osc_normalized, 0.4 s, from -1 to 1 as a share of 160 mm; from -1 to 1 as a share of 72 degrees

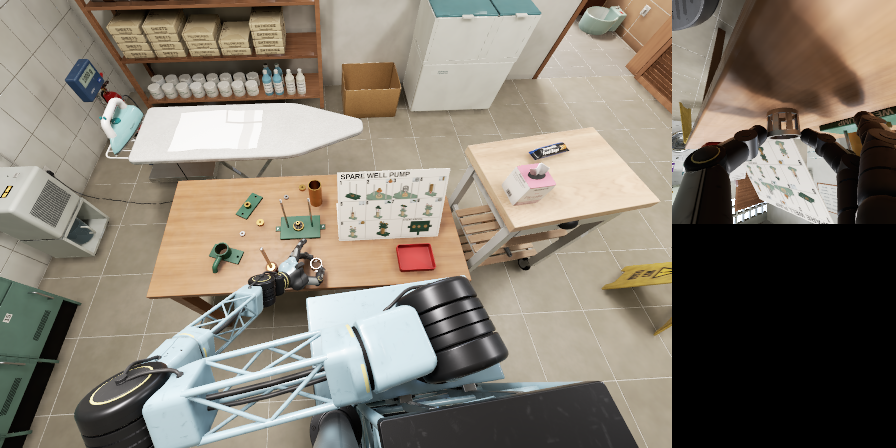R 423 216 839, 48 -60 -64, 83 55 11, 44, tips 0 -35 176, 30 99 175, 0 32 178, -30 95 176. Base. Camera 5 194 1881, 49 -7 -87, -15 -99 0

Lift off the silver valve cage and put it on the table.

[0.000, 0.000, 0.000, 0.000, 0.000, 0.000, 0.28, 0.000, -0.042, 0.002, 0.000, 0.049, -0.029, 0.000, 0.048, 0.001, 0.000, 0.053, -0.028, 0.000, 0.000, 0.000]
